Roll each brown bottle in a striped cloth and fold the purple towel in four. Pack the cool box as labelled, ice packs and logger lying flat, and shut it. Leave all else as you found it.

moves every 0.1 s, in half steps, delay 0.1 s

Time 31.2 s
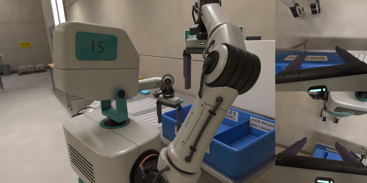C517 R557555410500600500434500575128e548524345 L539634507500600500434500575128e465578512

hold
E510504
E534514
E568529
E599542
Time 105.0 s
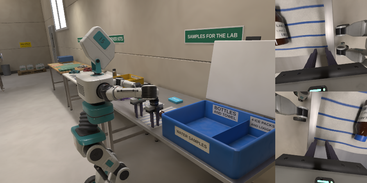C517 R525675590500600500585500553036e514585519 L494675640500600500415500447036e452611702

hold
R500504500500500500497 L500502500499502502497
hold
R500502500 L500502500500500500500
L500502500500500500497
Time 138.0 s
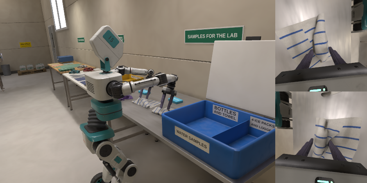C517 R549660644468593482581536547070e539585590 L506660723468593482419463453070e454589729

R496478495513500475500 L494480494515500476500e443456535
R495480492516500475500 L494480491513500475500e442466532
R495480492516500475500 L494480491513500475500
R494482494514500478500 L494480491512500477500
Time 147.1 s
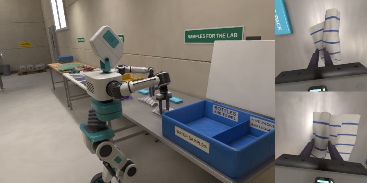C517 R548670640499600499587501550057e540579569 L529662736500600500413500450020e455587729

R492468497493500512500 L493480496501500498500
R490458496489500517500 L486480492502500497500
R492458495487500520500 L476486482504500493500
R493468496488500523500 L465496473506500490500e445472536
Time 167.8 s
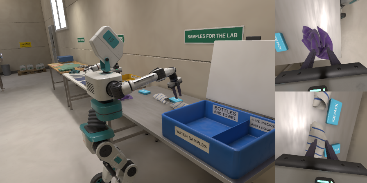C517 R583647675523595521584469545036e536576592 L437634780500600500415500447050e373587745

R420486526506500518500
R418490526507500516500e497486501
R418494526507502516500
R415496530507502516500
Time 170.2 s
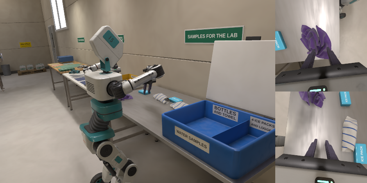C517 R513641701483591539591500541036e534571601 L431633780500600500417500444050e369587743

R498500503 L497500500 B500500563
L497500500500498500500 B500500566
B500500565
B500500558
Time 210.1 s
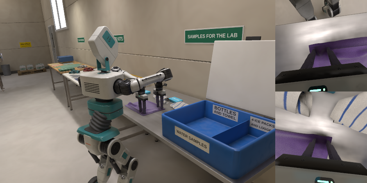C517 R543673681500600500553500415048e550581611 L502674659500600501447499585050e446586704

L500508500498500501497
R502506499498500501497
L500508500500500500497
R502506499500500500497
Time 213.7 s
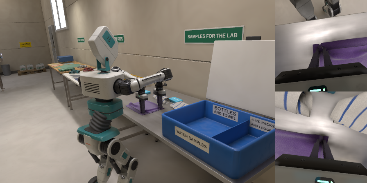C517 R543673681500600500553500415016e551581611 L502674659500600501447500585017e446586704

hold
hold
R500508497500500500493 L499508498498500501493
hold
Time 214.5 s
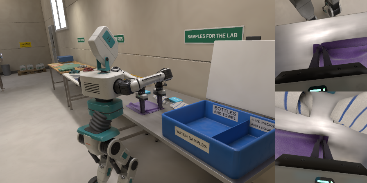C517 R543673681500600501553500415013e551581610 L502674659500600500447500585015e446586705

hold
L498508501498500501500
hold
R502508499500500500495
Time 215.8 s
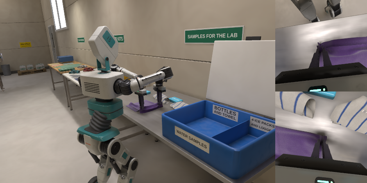C517 R542662682498600504553504415011e551577607 L501662660504600495447507585014e441580710

R498440504505500504500 L497438502491500494500
R498438501505500504500e497474482 L499438498490500497500
R502440499505500504500 L502440496492500496500
R502440496505500504500 L502440496491500494500
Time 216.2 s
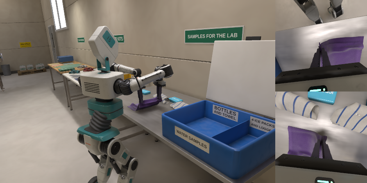C517 R542649684495600508553510416011e550572604 L501649660508599488447515584009e436575714

R504440495505500504500 L504440495491500494500
R505440494505500504500 L505440494491500494500
R505440494505500504500 L505442494491500494500
R505440494505500504500 L504442492491500494500
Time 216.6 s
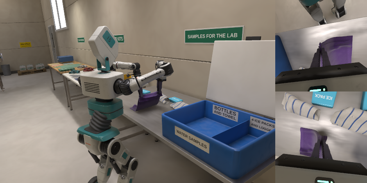C517 R542635682492599512552514416011e550569599 L502635659512598481448522583009e432571716

R504440492505500504500 L506440491492500496500
R507442490505500504500 L509442488492500496500
R511444484505500504500 L510444483491500494500
R513446480505500504500 L513446480491500494500
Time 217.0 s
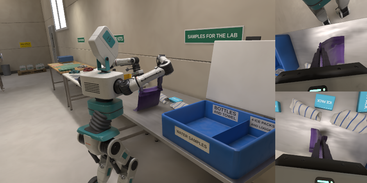C517 R543622680490598516552519417011e549566595 L503622657516596475449529581009e431568716

R515448476504500502500e496486475 L513448478492500496500e502480486
R518450474504500502500e495486476 L518450474492500496500
R518450474504500502500 L517450472491500494500
R514458479502500503500 L515458476494500495500
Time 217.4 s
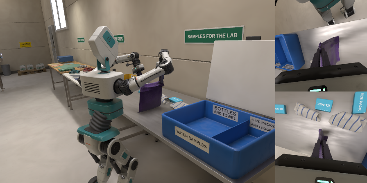C517 R547610675488597520551523418011e549563589 L506611653519593470450536579009e432564713

R511470484501500502492 L510468483495500496500
R507482490 L506480488
R504490495 L504490495499500498497
R502496499501500502500 L503496498499500498497
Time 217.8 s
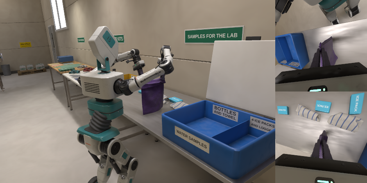C517 R549603672487597521551525418011e548562587 L508603648521592466451540578009e433562710

L500500500500500500497
L500500500500500500497
R500500500 L500500500498500501497
L500500500498500501497
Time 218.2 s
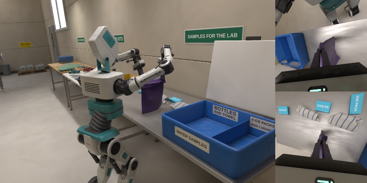C517 R549603671486597522551526418010e548562587 L509603648522592466451540578009e433562710

L500500500500500500497
L499500498500500500497
hold
hold
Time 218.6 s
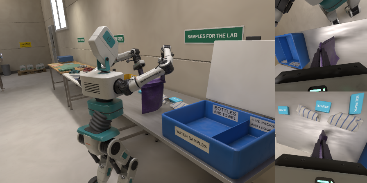C517 R549603671486597522551526418010e548562587 L509603648521592466451540577009e433562710

hold
hold
hold
hold
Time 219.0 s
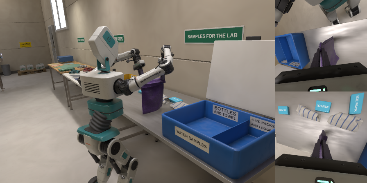C517 R549603671486597522551526418010e548562587 L509603648521592466451540577009e433562710

hold
L500500500499500498497
hold
L500500500500500500497
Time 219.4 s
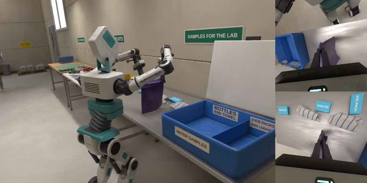C517 R549603671486597522551526418010e548562587 L509603648522591466451541577009e433562710

L500500500500500500497
hold
L500500500500500500497
L500500500500500500497
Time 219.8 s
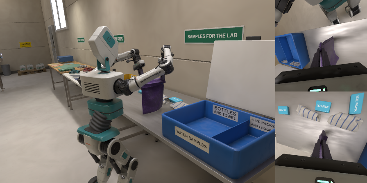C517 R549603671486597522551526418010e548562587 L509603648522591466451541577009e433562710

L500500500500500500497
L500500500500500500497
L500500500500500500497
L500500500500500500497
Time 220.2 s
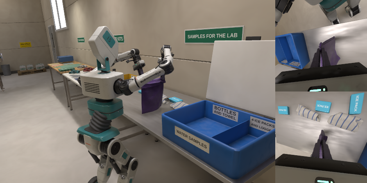C517 R549603671486597522551526418010e548562587 L509603648522591466451540577009e433562710

L500498500498500501497
L500498500498500501497
hold
hold
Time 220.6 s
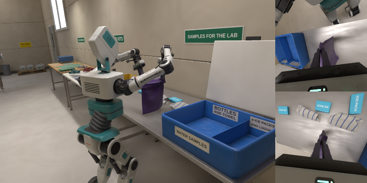C517 R549603671486597522551526418010e548562587 L509603648521591466451541577009e433562710

hold
hold
hold
hold
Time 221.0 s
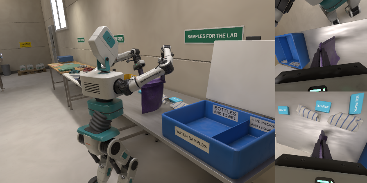C517 R549603671486597522551526418010e548562587 L509603648521591466451540577009e433562710

hold
hold
hold
hold
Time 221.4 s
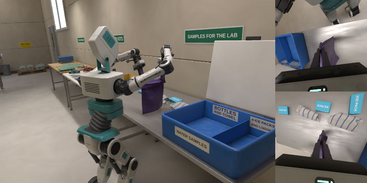C517 R549603671486597522551526418010e548562587 L509603648521591466451540577009e433562710

R496508508 L493508508502500499500
R489516516 L489518516504500502500
R484526525 L484526525505500504497
R481534532 L480534530506500505497
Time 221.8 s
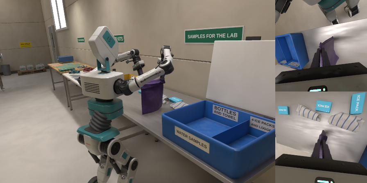C517 R548605674486597522551526418010e549563589 L507605650521592467451539578008e432563712

R480536533 L478536534506500505497
R478536534 L478536534506500505497
R478536534 L478538534506500505497
R480538533 L478538534505500504497
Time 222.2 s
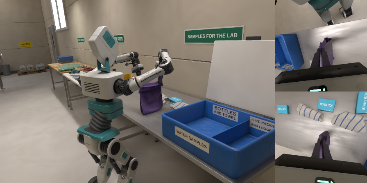C517 R544612680486597521551526418010e549564592 L503612657518594471450534580008e429565716

R480536533 L478536534505500504497
R478536534 L477536533506500505497e480506517
R478536534 L477536533506500505497e482506516
R480536533 L478536534505500504497e480508517
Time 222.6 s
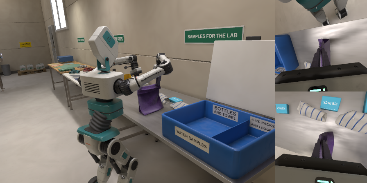C517 R539620687486597521551526418010e549566599 L499621664515596476449529581008e425568720

R478536534 L478536534505500504497e480512517
R478536534e493502530 L478538534506500505500
R480536533502500499500 L478536534506500505497
R480536533 L478536534506500505500
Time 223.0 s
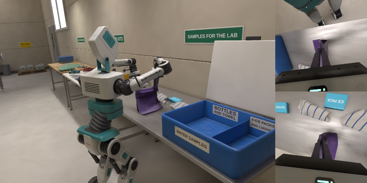C517 R534629695486597521551526418010e548567605 L494629672513597480448524582008e421571724

R478536534 L478536534505500504500
R479536536 L478536534505500504500
R479536536 L478536534508500504500
R480534533 L479534531508500504497
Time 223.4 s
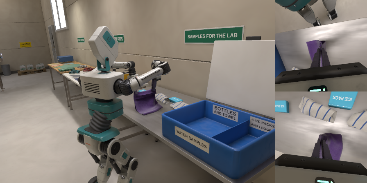C517 R530637702486597522551526418010e546569613 L489637679510598484448519583008e417574728

R483528528 L482530526505500504500
R487522520 L486522521502500503500
R492514513 L491514514502500503500
R496506508 L495506506
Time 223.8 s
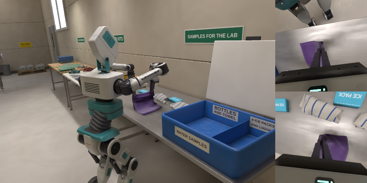C517 R526643708486597522551526418010e545572619 L485643685508599487447515584008e414576730

L498502501
R500500500
hold
L500500500
hold
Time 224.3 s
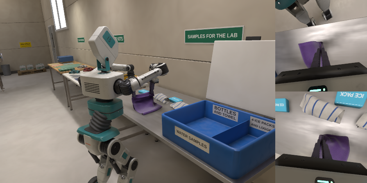C517 R525644709486597522551526418010e544572620 L485644686507599488447514584008e414577730

hold
R504488495 L502488493
R508472487 L508472487499500498500
R513456480 L514456479498500497500
R516446475 L516446475495500496500
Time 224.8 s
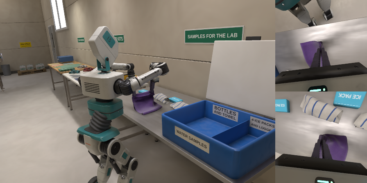C517 R527640707487597522551526418010e545571619 L486640684508599487448515584008e414575729

R518442471 L517442472493500498500e512472486
R518440471 L518440471493500498500
R518440471 L518440471495500496500
R518442471 L517442472495500496500
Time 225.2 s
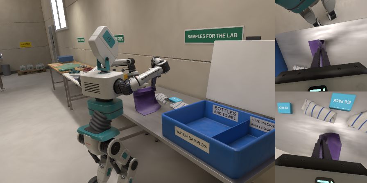C517 R530627701487597522551526418010e546566612 L490627678511598483448520583008e417570726

R517442472 L517442472495500496500
R518444474 L518444471495500496500
R516452475 L517454472495500496500
R516460475 L515462474495500496500
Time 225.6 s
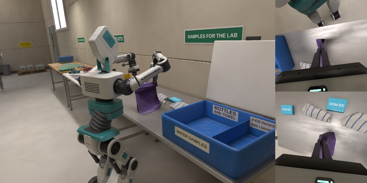C517 R534615695486597522551526418010e546563607 L494615672513597480449524582008e420565723

R516466475 L515464476493500498500
R516466478 L515466476493500498500
R509472486 L511474484495500496500
R502484496 L504484495
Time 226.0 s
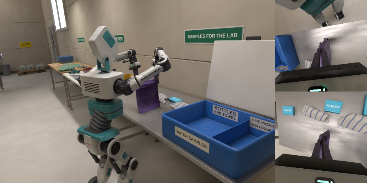C517 R538607690486597522551526418010e546561603 L497607667515596476449529581008e423563719

R491500514500500500500e492492513 L491500514500500500500
R481514532e491494524 L480514530501500502500e475502517
R476522538 L476522538504500502500
R475524539503500500500 L475522539504500502500
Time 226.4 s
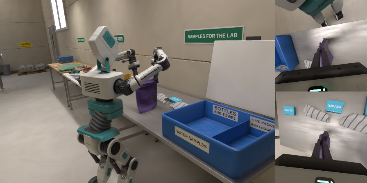C517 R535608694486597522551526418010e545559605 L494608671515596476449528581008e421562721

R476522538 L476522538502500503500
R476522538 L475522539504500505500
R476524541504500502500 L475524539505500504500
R474526542 L473526541505500504500
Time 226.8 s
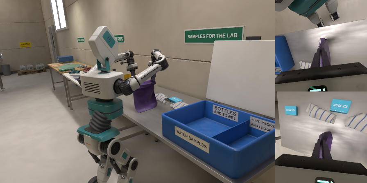C517 R530613703486596523551527419010e543560612 L489613680513597479448524582008e415565725

R474526542504500502500 L473526541506500505500
R473526541504500502500 L473526541508500504500
R478520534504500502500 L478522534505500504500
R485514526 L483516528505500504497
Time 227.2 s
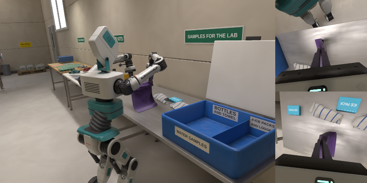C517 R524619711484596525551530419010e541563619 L483619688511598484448519583008e410567729

R490510517 L489510516
R494506509501500502500 L493506508
hold
hold
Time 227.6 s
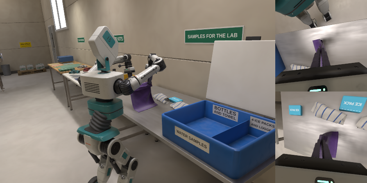C517 R522621715484595526551531419010e540564623 L481621692509598485448518584008e407569730

hold
hold
hold
hold
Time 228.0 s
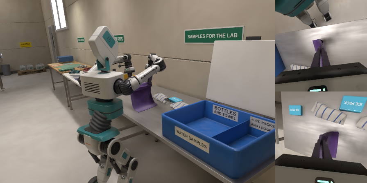C517 R522621715483595526551531419010e540564623 L481621692509598485448517584008e407569730

hold
hold
R496508505 L496508505501498502500
R491518512503498500500 L492518509
